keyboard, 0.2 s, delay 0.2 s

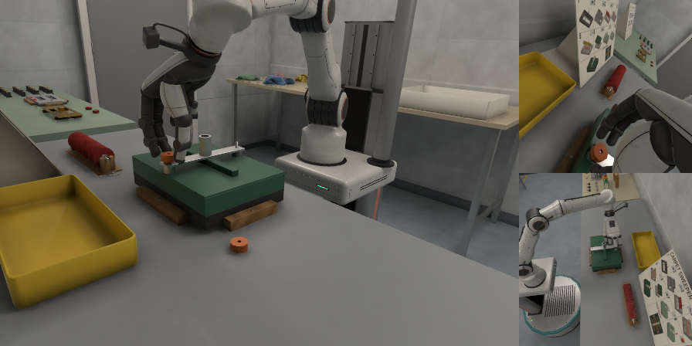R -168 206 652, 0 100 -1, -72 0 70, 42, tips 21 35 176, 34 98 178, 8 98 178, -14 57 94, -30 56 85. Camera 1145, 1 35 93, 100 -4 0

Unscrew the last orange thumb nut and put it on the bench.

> f1 s1 e5 x1
